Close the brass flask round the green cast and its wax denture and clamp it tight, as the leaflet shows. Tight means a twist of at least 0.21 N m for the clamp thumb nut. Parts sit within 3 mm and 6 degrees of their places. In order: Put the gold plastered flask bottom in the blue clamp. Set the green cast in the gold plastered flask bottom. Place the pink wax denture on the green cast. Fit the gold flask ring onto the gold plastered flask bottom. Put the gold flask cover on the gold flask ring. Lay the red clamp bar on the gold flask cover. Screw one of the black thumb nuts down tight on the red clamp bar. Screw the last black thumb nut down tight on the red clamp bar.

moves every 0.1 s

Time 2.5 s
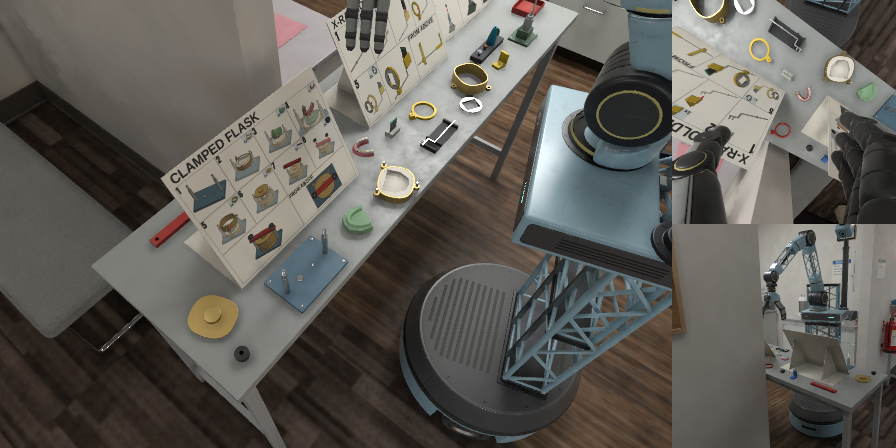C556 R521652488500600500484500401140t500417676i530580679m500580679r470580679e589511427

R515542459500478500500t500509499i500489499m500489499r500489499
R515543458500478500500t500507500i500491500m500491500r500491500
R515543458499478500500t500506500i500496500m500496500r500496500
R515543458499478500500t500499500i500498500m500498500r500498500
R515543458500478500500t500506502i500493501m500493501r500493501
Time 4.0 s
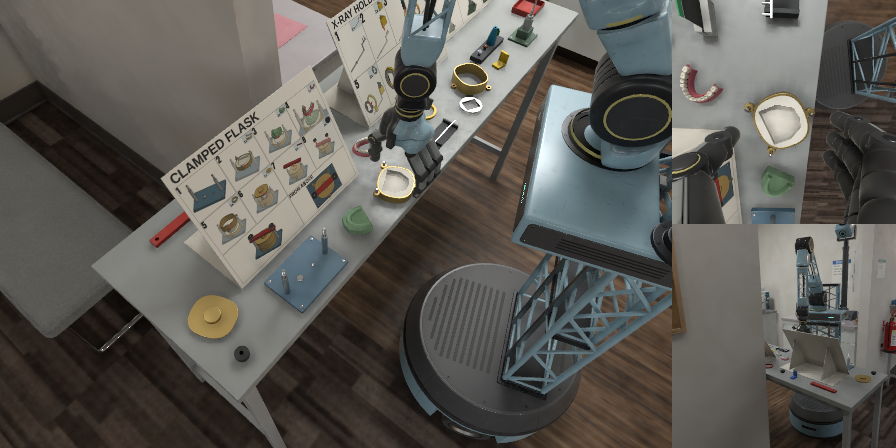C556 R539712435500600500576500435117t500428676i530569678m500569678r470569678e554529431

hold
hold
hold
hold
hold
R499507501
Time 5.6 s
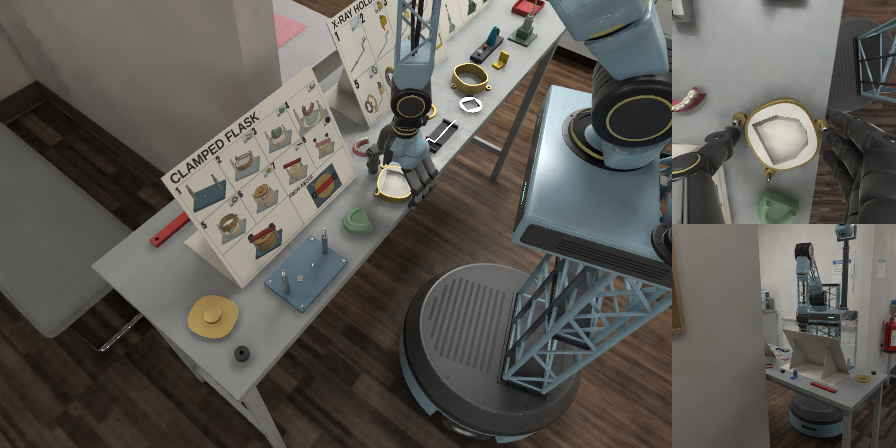C556 R539725436500600501576500435116t500429676i530569678m500569678r470569678e541540432

Rt500510500i500492500m500492500r500492500
Rt500511500i500489500m500489500r500489500
Ri500489500m500489500r500489500
Rt500506500i500489500m500489500r500489500
Rt500493500i500501500m500489500r500489500
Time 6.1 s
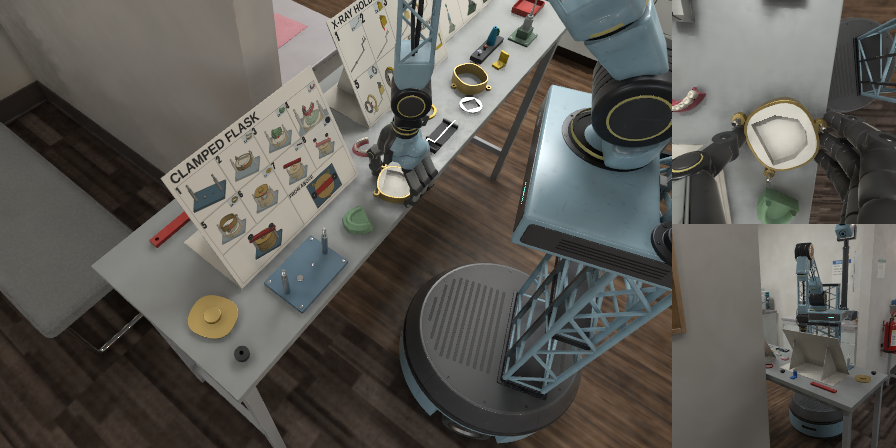C556 R539725436500600501576500435093t500439676i530559678m500555678r470554678e541540432

Rt500498500i500499500m500499500r500499500
Rt500508501i500495500m500498500r500498500
Rt500519500i500490500m500493500r500496500
Rt500521499i500488500m500490499r500492499
Rt500524498i500483499m500484499r500488499
Ri500482499
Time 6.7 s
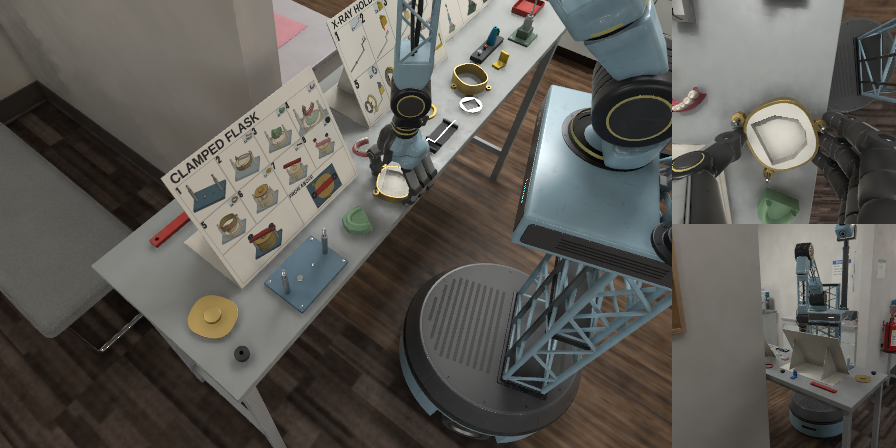C556 R539725436500600501576500435090t500440676i530558678m500553678r470549678e541540432

R500498500
R500495500
R500490500
R500484500
R500479500
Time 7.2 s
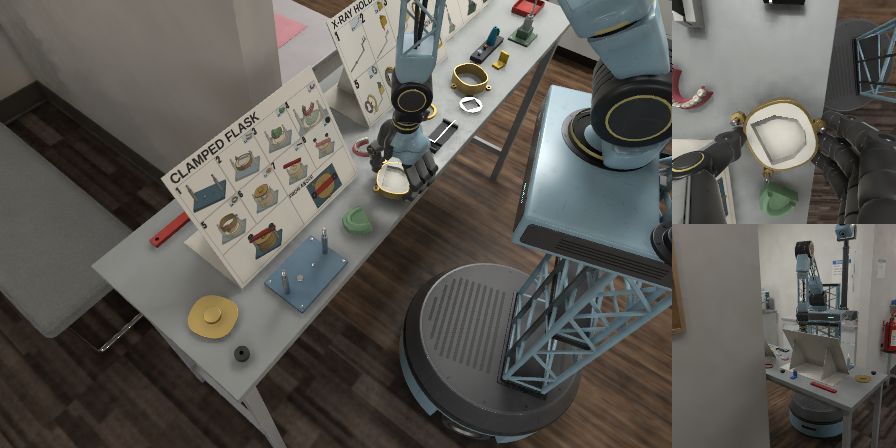C556 R539720436500600501576500435090t500440676i530558678m500553678r470549678e544537431

R501476500
R500479500
R500484500
R500491500
hold
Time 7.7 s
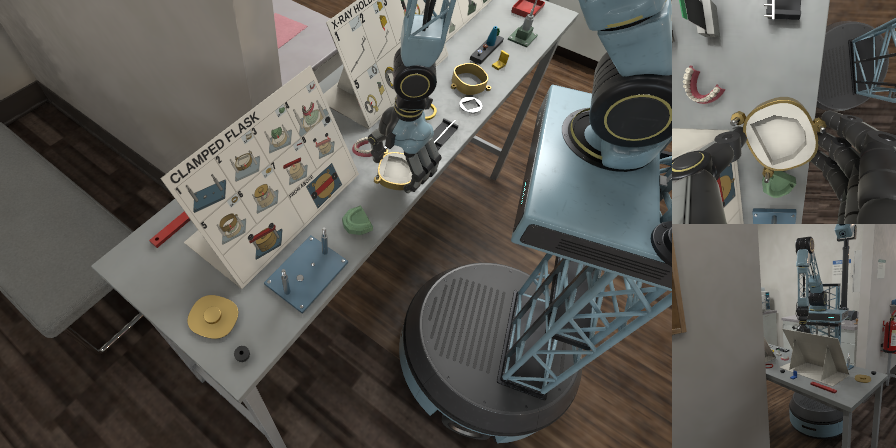C556 R539712436500600501576500435090t500440676i530558678m500553678r470549678e554529430

hold
hold
hold
R499488499500501500500
R497477497500503500500e523483491
R493468491500504501500e529479484
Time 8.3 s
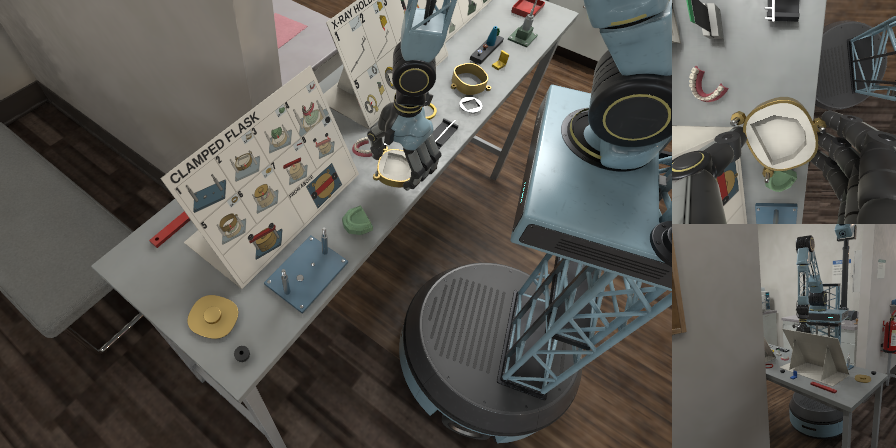C556 R538708435500600501575500433090t500439676i530558678m500553678r470549678e559525429

R487466484500505500500e530479479
R479469476500506500500e523484474
R473475470500506500500e513489473
R467481463500506500500e504496477
R462486458500507500500
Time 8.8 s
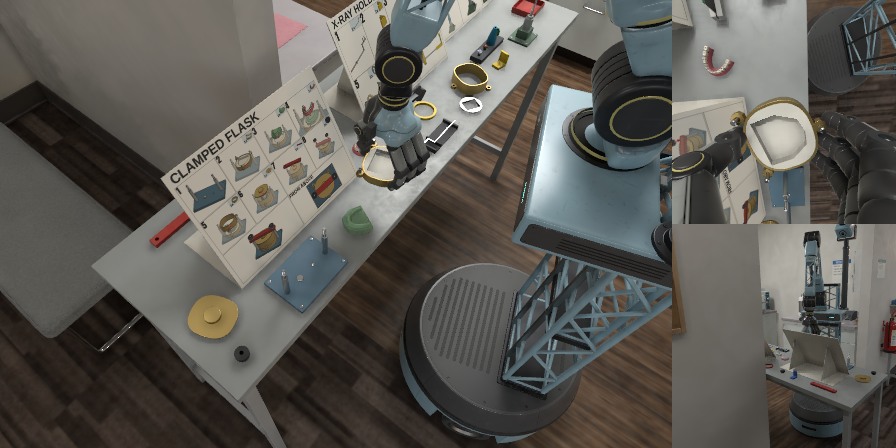C556 R526693421500600501567501426090t500439676i530558678m500553678r470549678e569517416

R459491454500508500500
R458494452500508500500
R458497452500507500500
R458499452500507501500
R458499452500508501500
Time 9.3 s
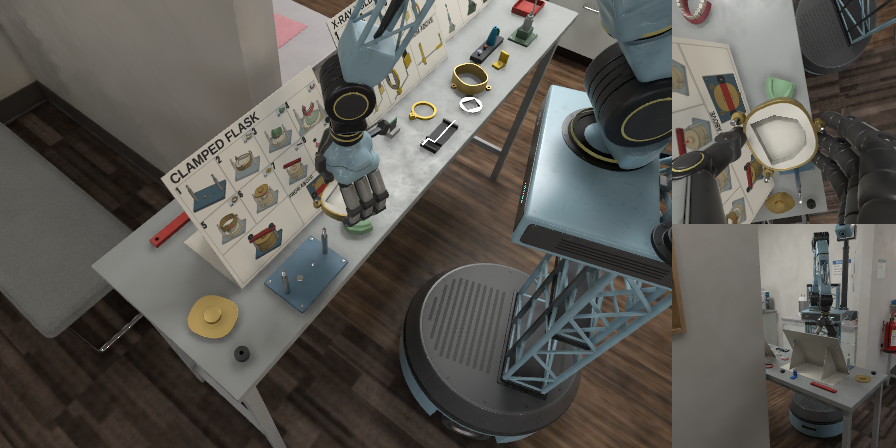C556 R503691396500600501555501417090t500439676i530558678m500553678r470549678e559521401

R459499453500508501500e481514471
R462503457499507501500e480516473
R468507463499505501500
R479516477500504500500
R490524489
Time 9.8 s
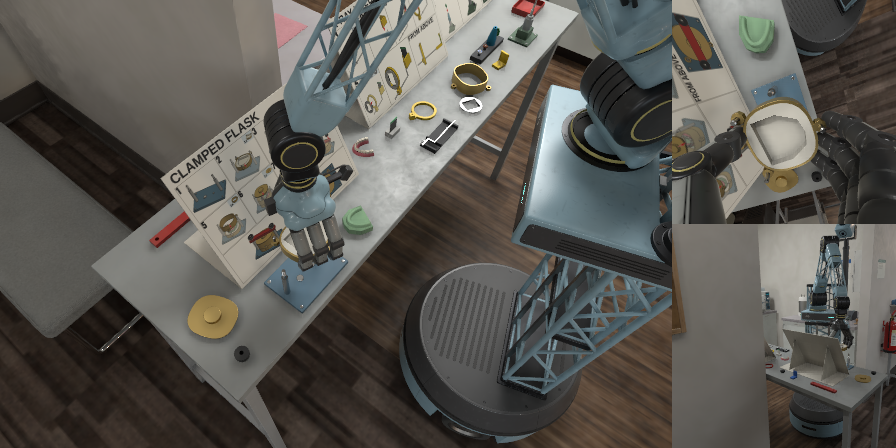C556 R485695375501600501545501410090t500439676i530558678m500553678r470549678e548530387

R497530497499501501500
R500533500
R501535501
R501534501
R501528501
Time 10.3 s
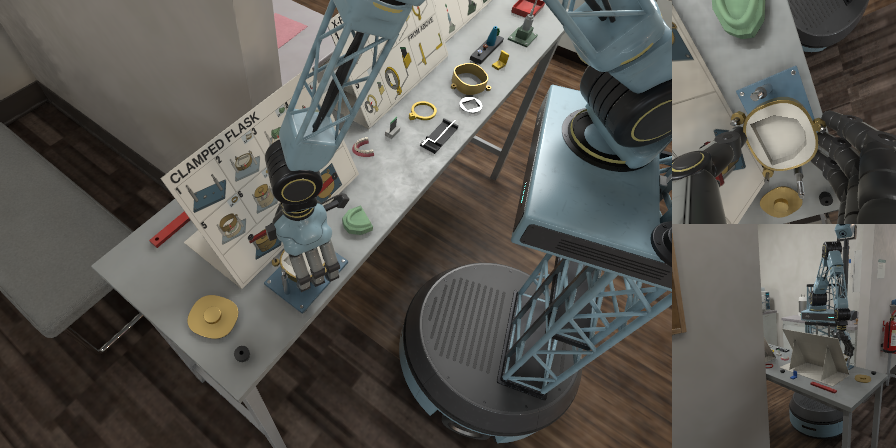C556 R484714374501600501544500410090t500439676i530558678m500553678r470549678e535542385

R501521501
R501511500
hold
hold
hold
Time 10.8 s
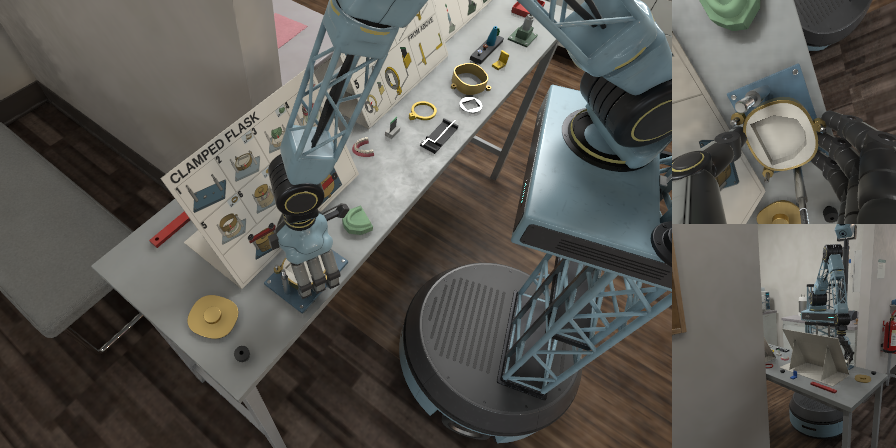C556 R484720374500600501544500410090t500439676i530558678m500553678r470549678e532546385

hold
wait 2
R500500500
R501501500
R501502500
R501503500
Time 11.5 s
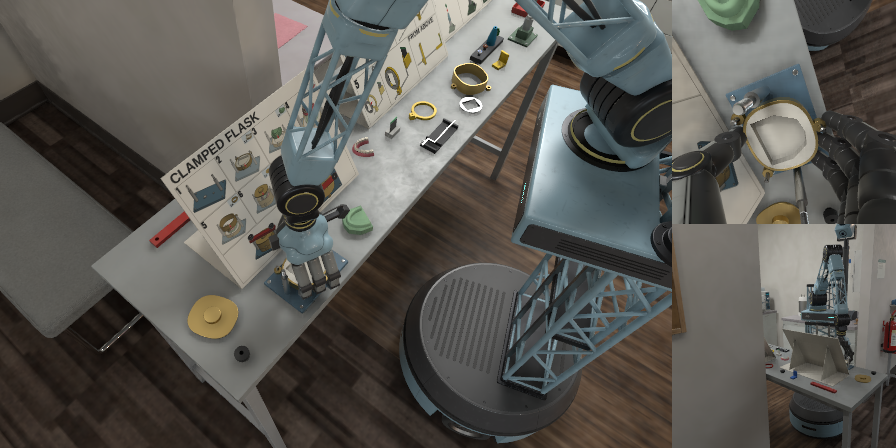C556 R484721374500600501544500410090t500439676i530558678m500553678r470549678e531546384

R500503500
R500503500
R500503501
R500503501
R500504501
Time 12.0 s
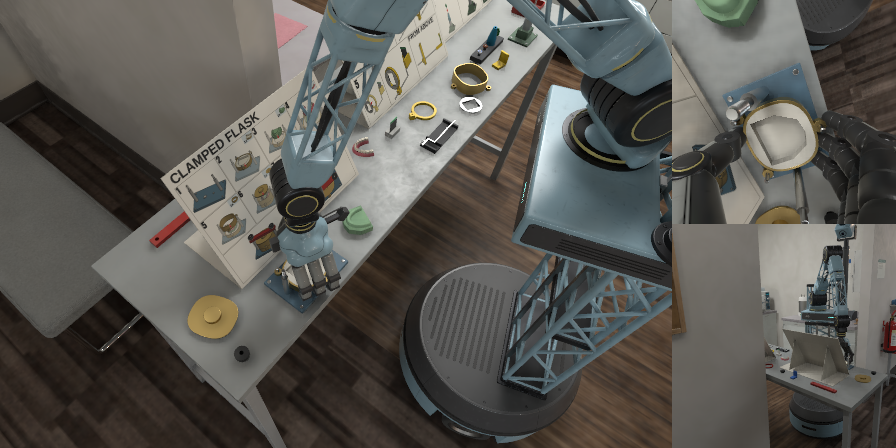C556 R484722374500600500544500410090t500440676i530558678m500553678r470549678e530548385

R500499500
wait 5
R500500501t500518499i500488500m500489499r500493499
Rt500506500i500496500m500496500r500498500
Rt500499500i500501500m500501500r500501500
hold
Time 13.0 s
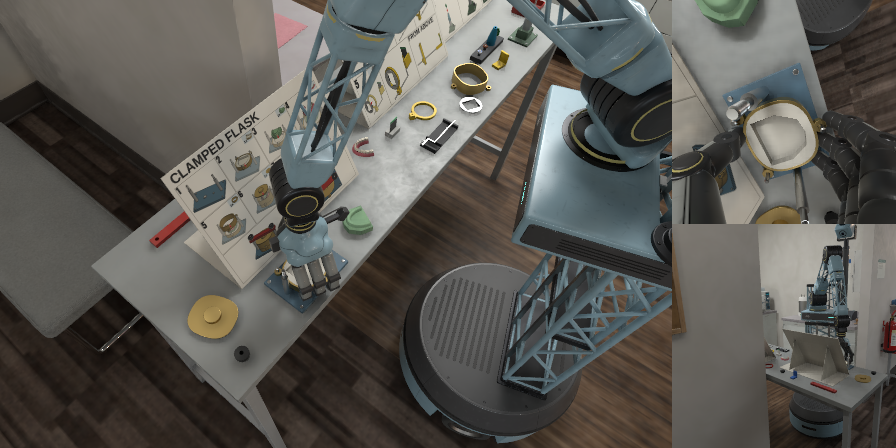C556 R484722374500600500544500410093t500438676i530560678m500555678r470550678e530548385

Rt500499500m500501500r500501500
Rt500499500i500501500r500501500
Rt500497500i500503500m500503500r500503500
Rt500493500i500507500m500509500r500509500
Rt500491500i500510500m500513500r500515500
Ri500508500r500515500
Rt500496500i500503500
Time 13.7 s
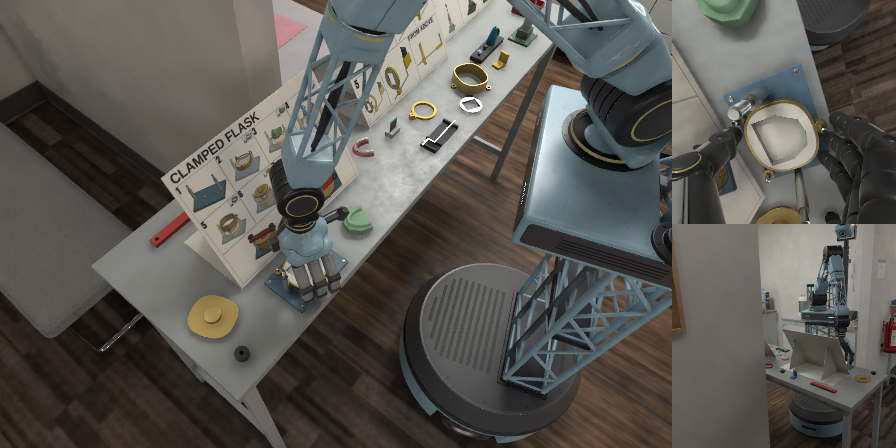C556 R484722374500600501544500410113t500430676i530569678m500566678r470564678e530548385

Rt500499500i500499500r500504500
Rt500501500
hold
R500498500
R500489500
R500478500t500501500i500498500m500499500r500499500
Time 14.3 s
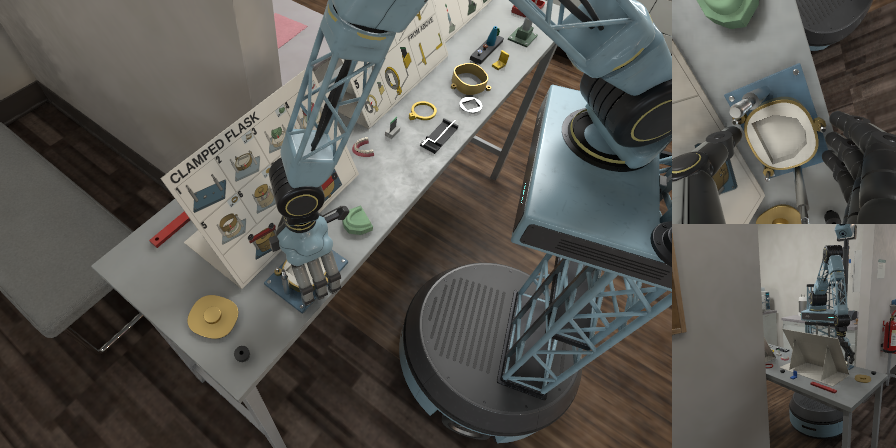C556 R484721374500600501544500410114t500430676i530568678m500568678r470568678e531546385

R500463500t500505500i500495500m500495500r500495500
R501452501500502500500t500508500i500491500m500492500r500492500
R503448504500509500500t500511500i500489500m500489500r500490500
R506452508500517499500i500488500m500489500r500489500
R511463516500525499500t500506500i500489500m500488500r500488500e531475500
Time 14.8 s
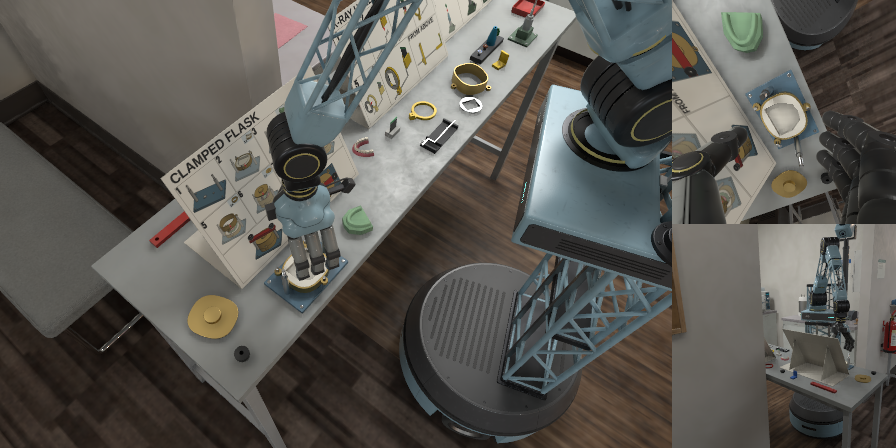C556 R486697375500600500532500405095t500439676i530557678m500557678r470558678e547531388

R517475526500529499500t500505500i500489500m500489500r500488500
R524485533500532499500t500506500i500495500m500495500r500495500
R527491539499534500500t500508500i500496500m500495500r500495500
R529497541499535500500t500509500i500498500
R528502540500534500500t500502500i500495500m500495500r500495500
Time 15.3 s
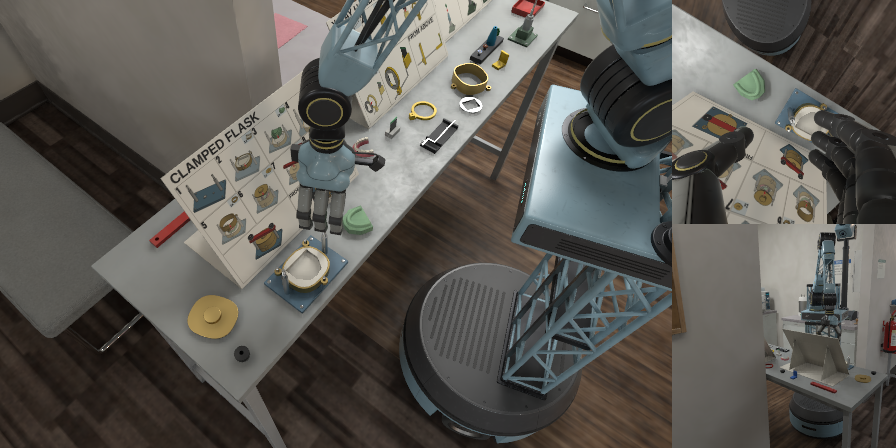C556 R498689393499600499471498404076t500448676i530547678m500547678r470547678e559521392

R526509536500532499500i500499500m500499500r500499500
R522516531500529500500t500502500
R518523526500528500500t500507499i500498500m500498500r500498500e486509503
R514528520500527500500t500513498i500494499m500494499r500494499
R510533513501526500500t500501500i500501500m500501500r500501500
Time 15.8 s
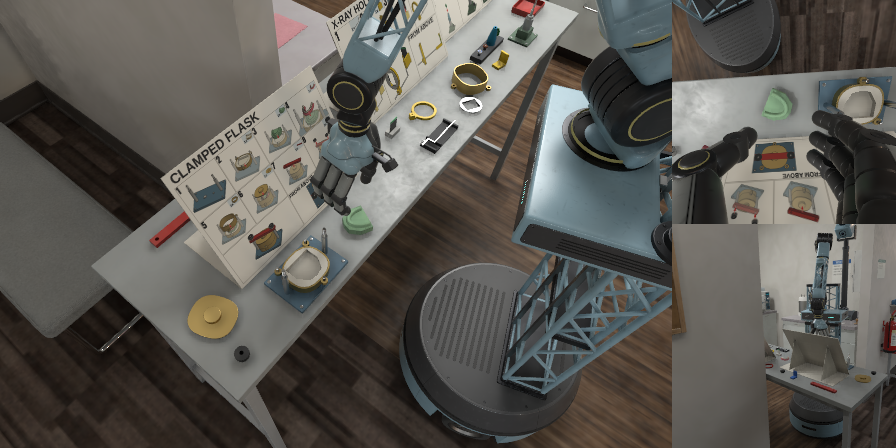C556 R509698409499600498424498435067t500454676i530544678m500544678r470544678e555524396

R507535509501525500500t500498500i500502500
R504530504500520500500
R501521501500512501500
R500511500500505501500
hold
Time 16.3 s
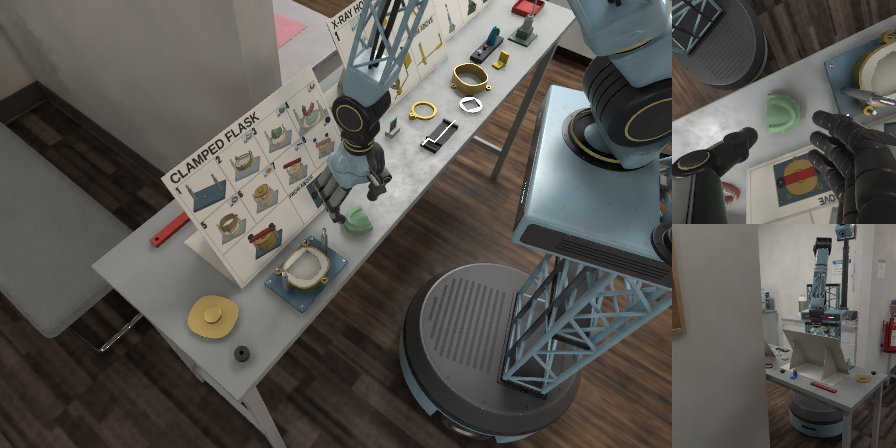C556 R511712411498600499408498461070t500452676i530545678m500546678r470546678e544533399

hold
R500499500500500500500
hold
hold
hold
R500508501
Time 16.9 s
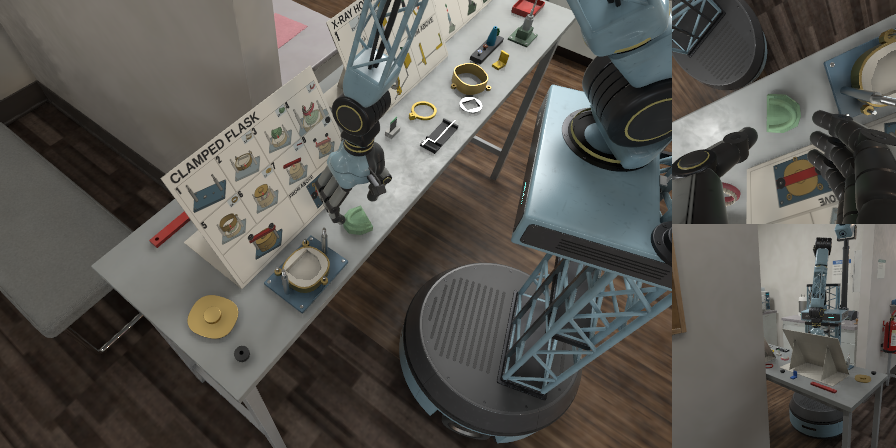C556 R511712411498600499408498461070t500452676i530545678m500546678r470546678e544532399

R500516501
R500522500
R501522500
R501519500499500501500
R500514501
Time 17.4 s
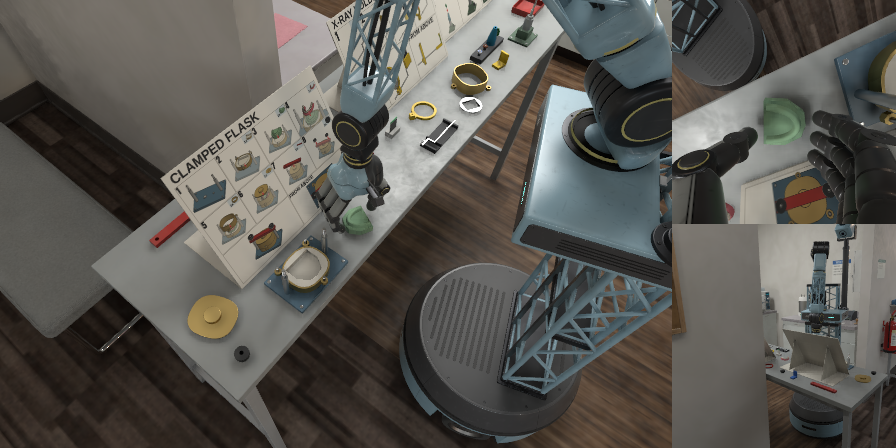C556 R511722411498600499408498461070t500452676i530545678m500546678r470546678e535540405

R500507500
hold
hold
Rt500502500i500498500m500498500r500498500
R500500501t500505500i500495500m500495500r500495500
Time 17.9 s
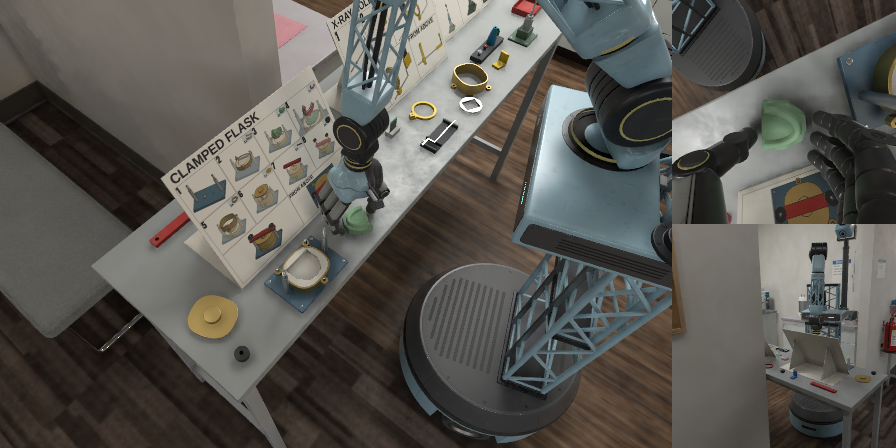C556 R511724411497600499408497461070t500452676i530545678m500546678r470546678e534542407

Rt500509500i500492500m500491500r500491500
Rt500511500i500489500m500489500r500489500
Rt500511500i500489500m500489500r500489500
Rt500503500i500498500m500498500r500498500
Rt500507498i500498499m500497499r500499499
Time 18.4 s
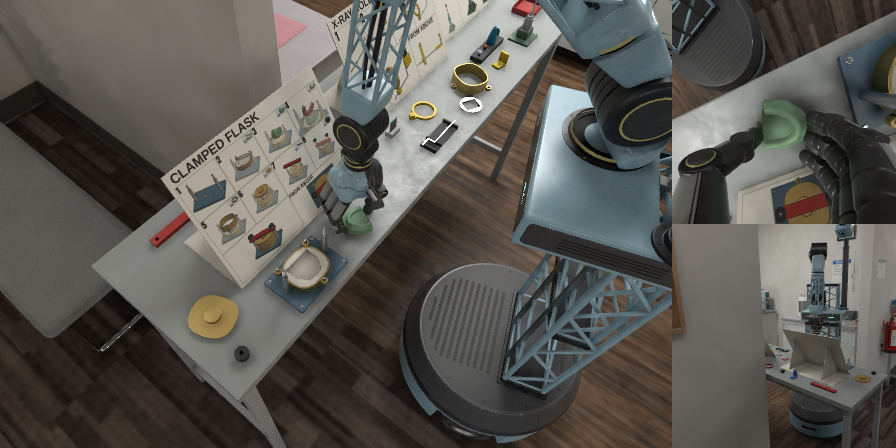C556 R511724411497600499408497461054t500460676i530537678m500537679r470534678e534542407

Rt500512497i500496499m500495498r500498499
Ri500494499m500494498
Rt500513497i500492498m500491498r500495499
Ri500491498
Rm500490499
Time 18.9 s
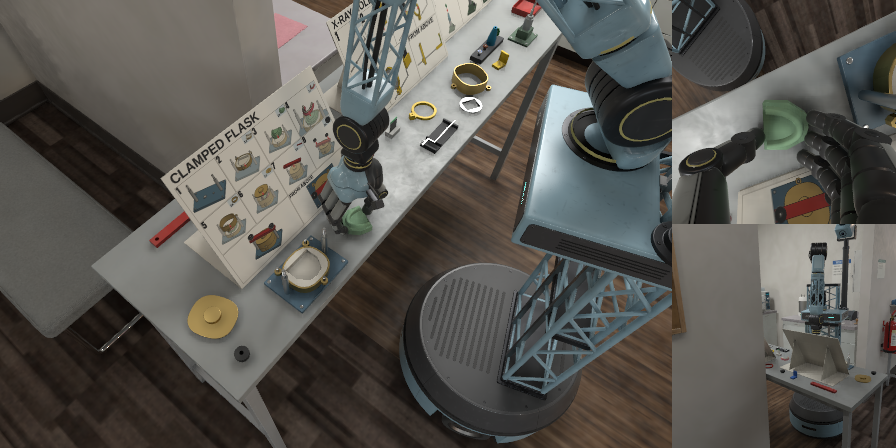C556 R511724411497600499408497461052t500463675i530537678m500538678r470530677e534542407

Ri500491499
hold
hold
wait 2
R500498500
R500495500
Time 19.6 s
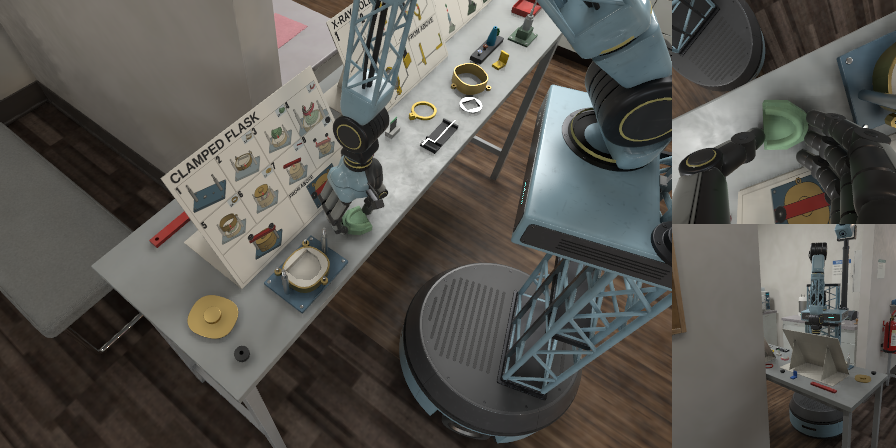C556 R511724411497600499408497461052t500463675i530537678m500538679r470529677e534542407

R501490500
R501485500
R500481500
R500479500
R500481500
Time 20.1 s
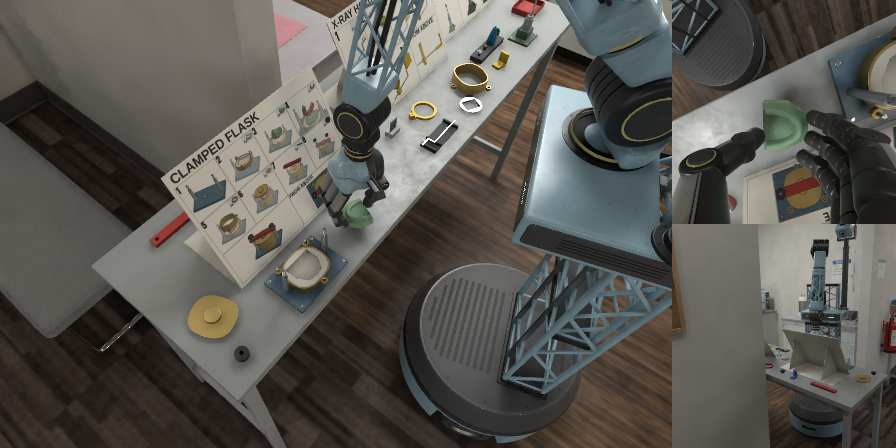C556 R511716411497600499408497461052t500463675i530537678m500538679r470529677e541535404

R500485500
R500492501
R500497500
hold
hold
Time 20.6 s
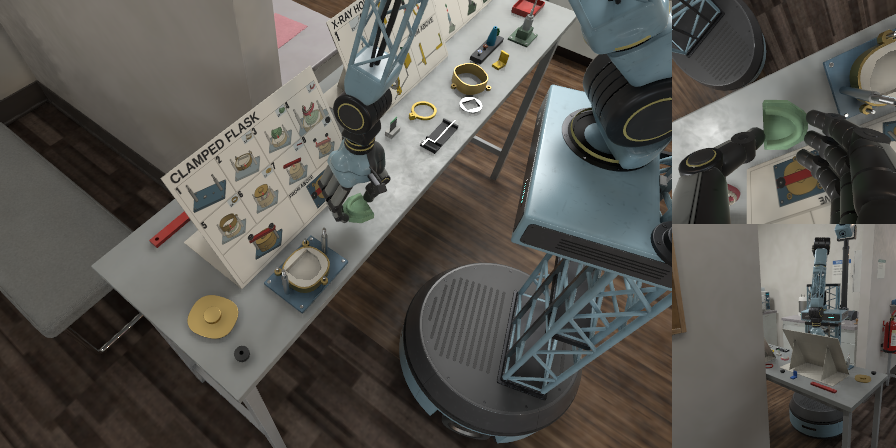C556 R511712411497600499408497461052t500463675i530537678m500538679r470529677e544532401

R500493500500494500500
R499485500500488500500e512490493
R497474499500481500500e520484492
R494467497500474500500e526481495
R489466496500470499500e526482498
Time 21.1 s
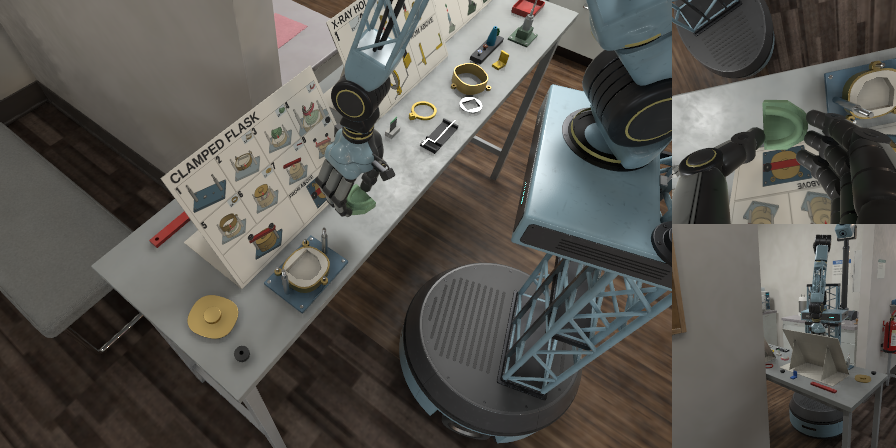C556 R510702411497600498422497437052t500463675i530537678m500538679r470529677e552525399

R484469492500470499500e521487499
R476477488500470499500e510494500
R471486486500470500500e499501500
R467494482499469500500e490506501
R466498477499468499500
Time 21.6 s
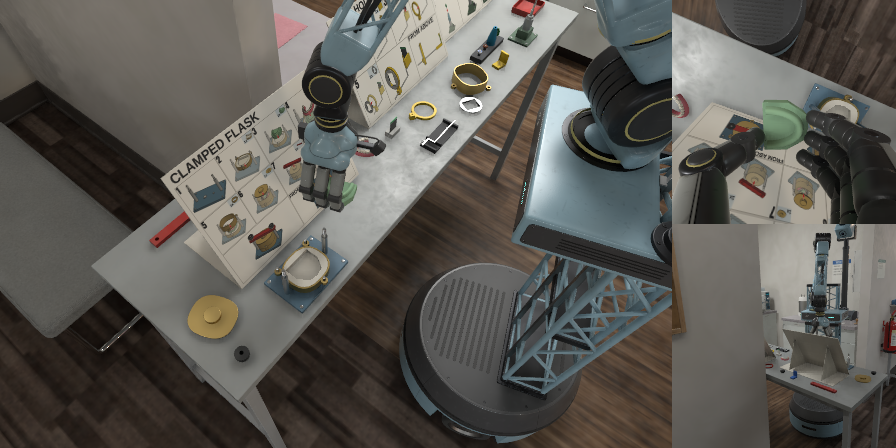C556 R497691404500600497470497405052t500463675i530537678m500538679r470529677e556523399

R469500471499467500500
R474500466499466500500
R482499462500466500500
R487500460500466500500
R491505459499467500500
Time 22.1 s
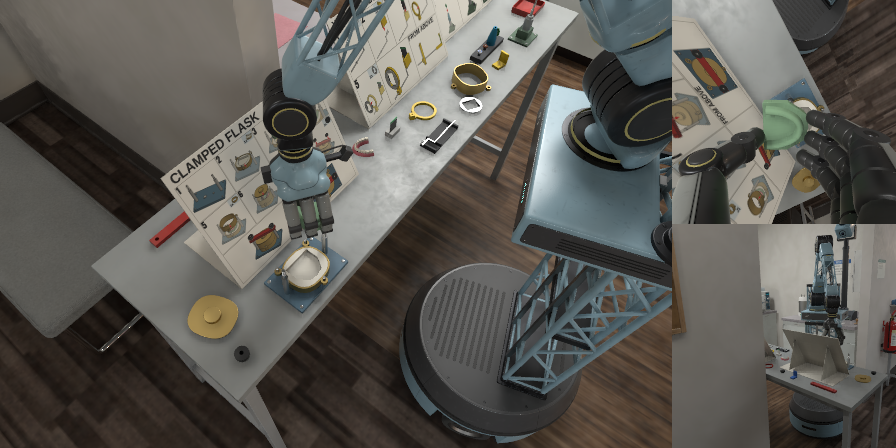C556 R484691385503600498533497406052t500463675i530537678m500538679r470529677e549528397

R493510463499468500500e487511491
R495519472499470500500
R497528481499474500500
R499537492499484501500
R500540499
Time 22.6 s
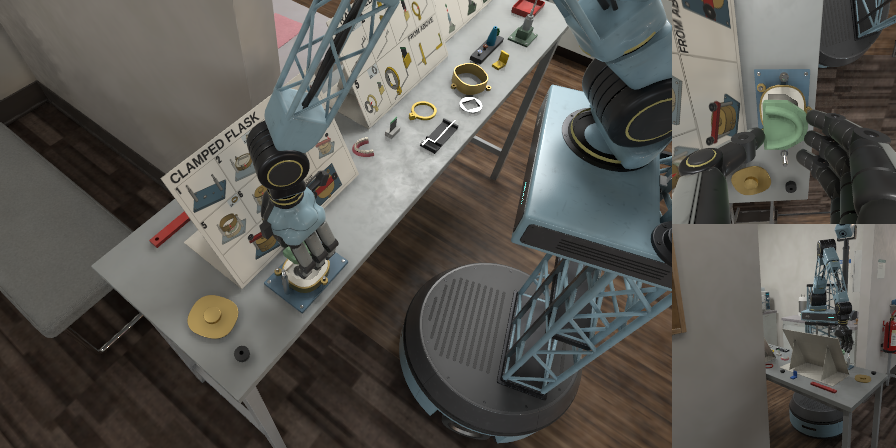C556 R481704372504600499574496433052t500463675i530537678m500538679r470529677e538538394

R501534500
R501524501500501500500
R501512501
hold
hold
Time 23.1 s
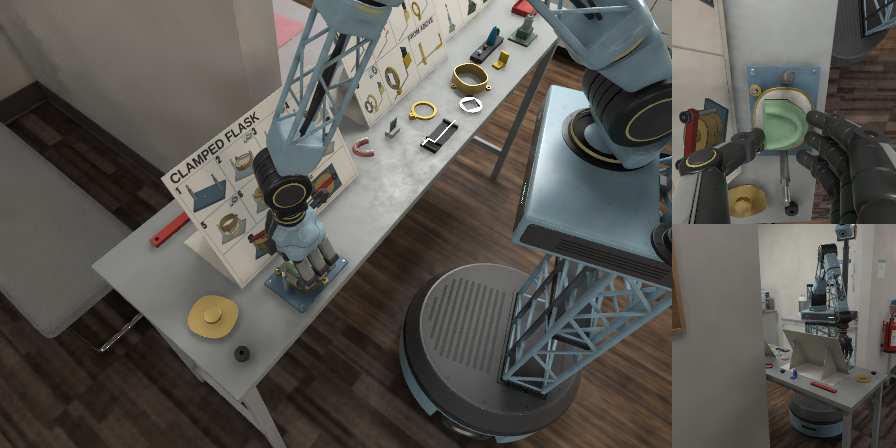C556 R482715372504600499575496433052t500463675i530537678m500538679r470529677e531545393

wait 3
Rt500511498i500491498m500490498
hold
hold
R500500500
R500502500
R500503500501499500500
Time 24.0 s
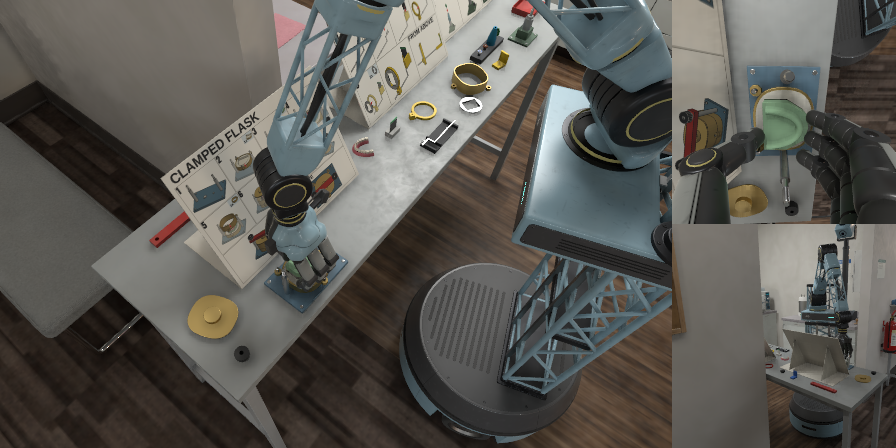C556 R482715372504600499574496433052t500462675i530537678m500537678r470529677e531545393

R500504500
R500504499500500500500
R500504500
R500504500
R501505500
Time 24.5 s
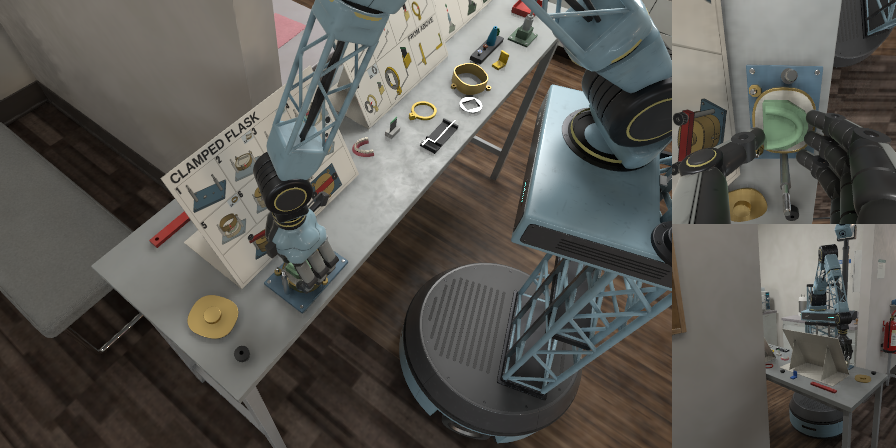C556 R481717372504600499575497434052t500463675i530537678m500538678r470529677e530546392

hold
R500500500
hold
hold
hold
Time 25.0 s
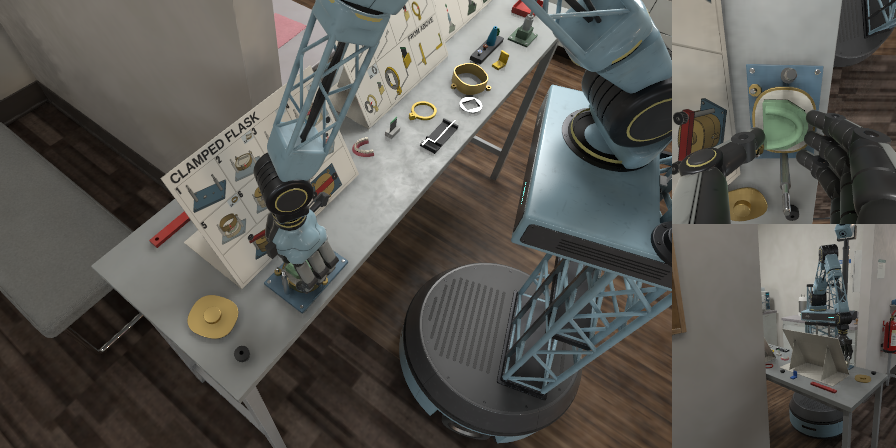C556 R481717372503600499575497434052t500463675i530537678m500538678r470529677e530546392

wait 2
Rt500507499i500494499m500494499
Rt500501500i500499500m500499500
Rt500499500i500501500m500501500r500501500
hold
Rt500499500i500501500m500501500r500502500
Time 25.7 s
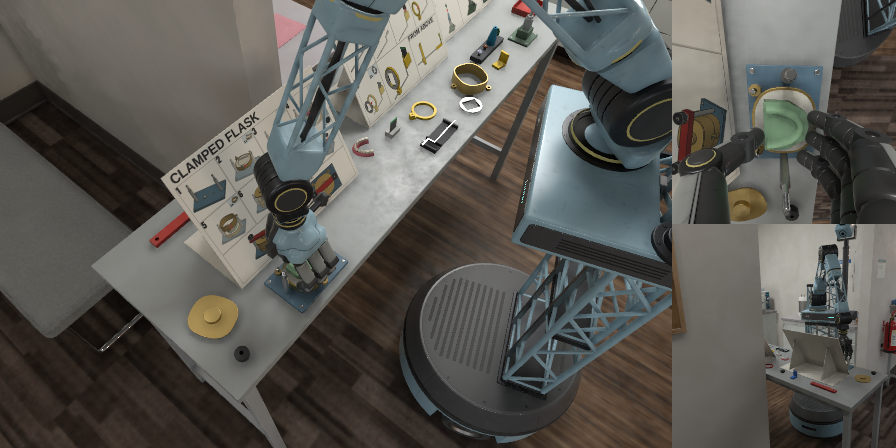C556 R481717372504600499575497434054t500462675i530539678m500539679r470530677e530546392

Rt500498500r500502500
Rt500494500i500504500m500504500r500505500
Rt500491501i500505500m500505500r500510501
Rt500490501i500504500m500503500r500510501
Rt500493501r500508501
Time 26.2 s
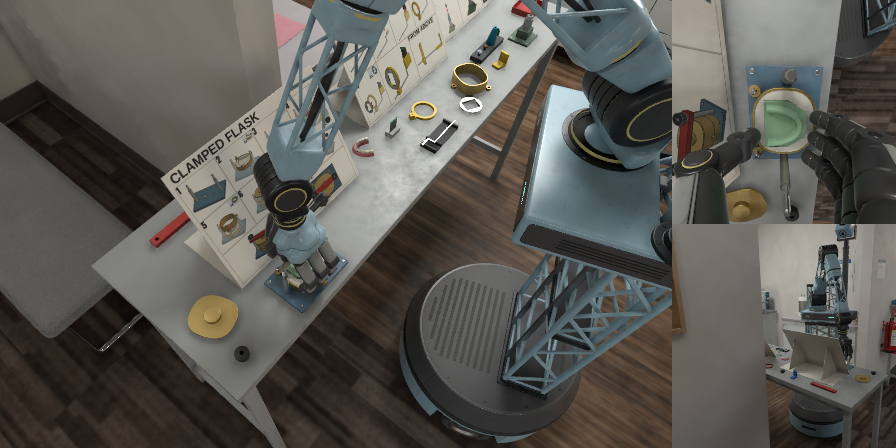C556 R481717372504600499575496434064t500455676i530542678m500543679r470538678e530547392

Rt500499500
hold
R500496500
R501487500r500501500
R501473500t500501500
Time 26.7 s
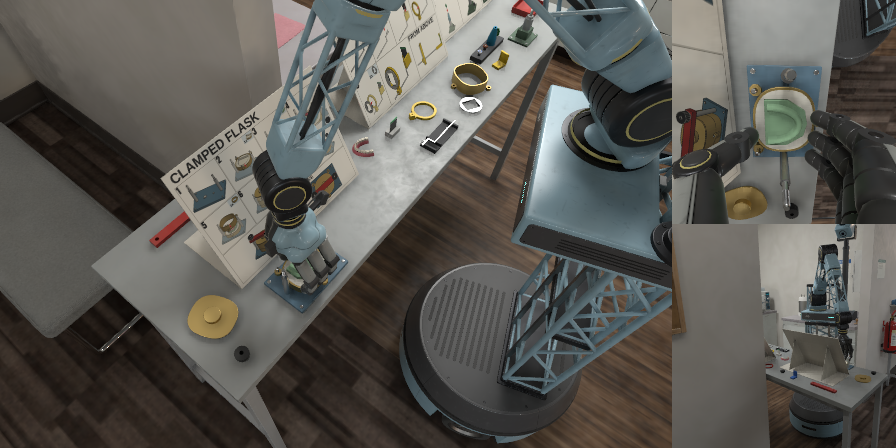C556 R481715372504600499575496434066t500454676i530543678m500543679r470542678e531545393

R500459500
R501453502500506500500
R504460506500520500500
R507471510500532500500
R510480514500536499500e521483493
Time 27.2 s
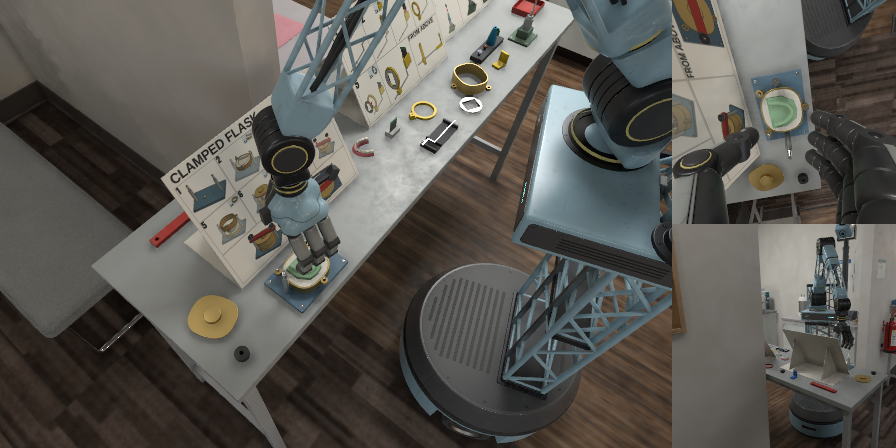C556 R483695374503600498555497416066t500454676i530543678m500543679r470543678e545531395

R513486519500536499500
R515490521500536500500
R516493523500537500500
R517495524500537500500
R516496523501536500500
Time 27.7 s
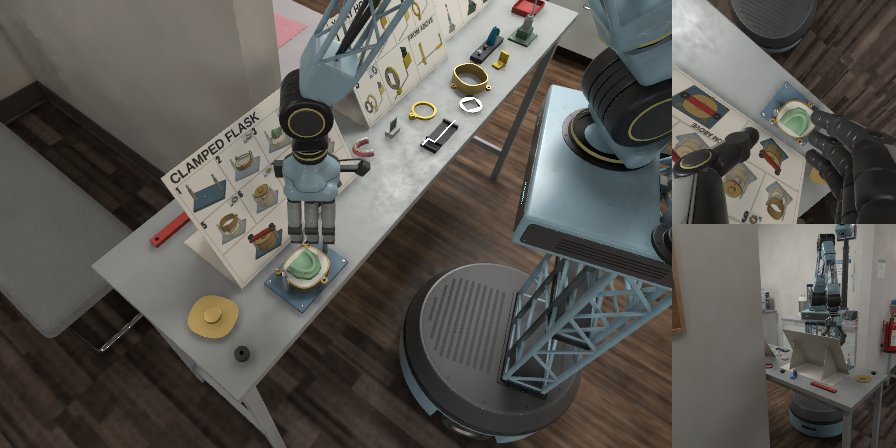C556 R491689385501600496488496401066t500454676i530543678m500543679r470543678e555524393

R516498523501535499500
R516498523500536499500
R517499524500536500500e510494495
R517500524501536500500
R516500523501536500500
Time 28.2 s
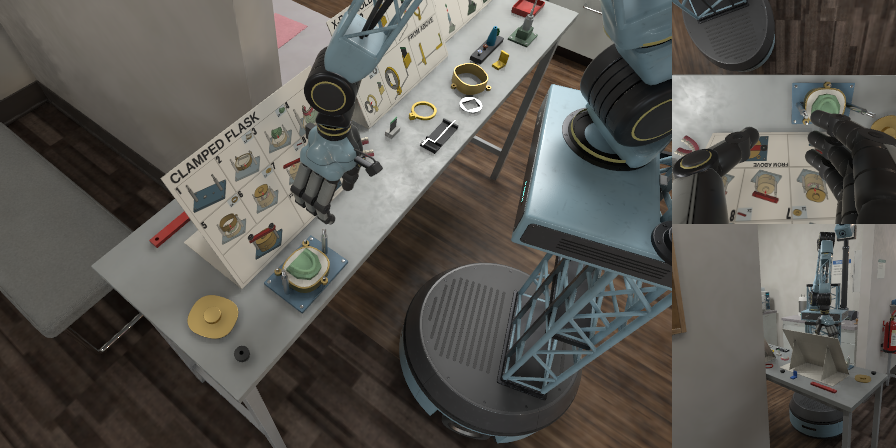C556 R500688398498600496428496431066t500454676i530543678m500543679r470543678e560521392

R514500524501536500500
R514500525500536499500
R514500525500536499500
R513500525501536500500
R512500525501535500500
